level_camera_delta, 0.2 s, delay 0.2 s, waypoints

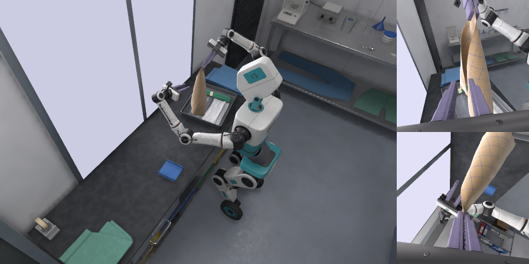R 95 1117 1431, -58 59 -57, 81 35 -46, 2. L -12 1254 1384, 63 29 71, 75 0 -66, 27. Base. Camera 1639, 4 78 62, 100 -6 0

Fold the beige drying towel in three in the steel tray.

R502500497500494500499 L512474516500500500500 B500500500
